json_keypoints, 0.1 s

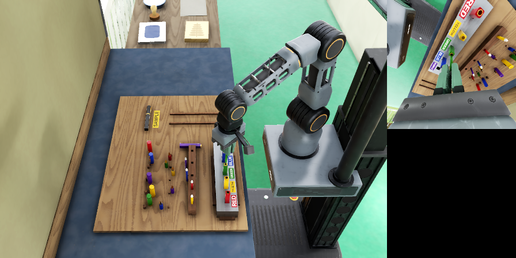R 363 180 188, 0 0 -100, 74 67 0, 6. Base. Camera 466 934 1088, 0 -68 -73, -100 0 -1
{"arm": {"points": [363.3, 180.0, 308.2, 353.4, 171.3, 188.3, 372.7, 188.7, 188.2]}, "base": [0.0, 0.0, 0.000]}

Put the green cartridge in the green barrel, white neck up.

{"arm": {"points": [362.2, 181.3, 295.2, 353.5, 171.7, 175.2, 372.4, 188.7, 175.1]}}
